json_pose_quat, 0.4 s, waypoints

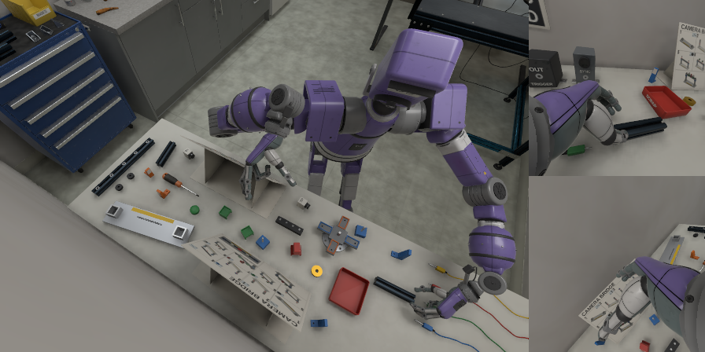R 363 -353 480, 78 31 -54, 16 -94 -31, 96, tips 15 -12 123, 24 105 124, 6 106 125, -10 40 66. L 565 173 61, -31 -59 -74, -89 46 0, 41, tips 16 -21 124, 24 -76 125, 6 -77 125, -10 -40 65. Base. Camera 679 -368 1063, -52 0 -85, -1 100 1
{"right": {"position": [0.363, -0.353, 0.480], "rotation": [0.175, -0.877, -0.002, -0.446], "gripper": 0.096, "thumb": [0.015, -0.012, 0.123], "index": [0.024, 0.105, 0.124], "middle": [0.006, 0.106, 0.125], "ring": [-0.010, 0.040, 0.066]}, "left": {"position": [0.565, 0.173, 0.061], "rotation": [0.308, 0.485, -0.797, 0.185], "gripper": 0.041, "thumb": [0.016, -0.021, 0.124], "index": [0.024, -0.076, 0.125], "middle": [0.006, -0.077, 0.125], "ring": [-0.010, -0.040, 0.065]}, "base": [0.000, 0.000, 0.000]}

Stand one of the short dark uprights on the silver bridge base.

{"left": {"position": [0.557, 0.159, 0.018], "gripper": 0.046, "thumb": [0.015, -0.016, 0.124], "index": [0.024, -0.077, 0.125], "middle": [0.006, -0.078, 0.125], "ring": [-0.010, -0.040, 0.066]}}
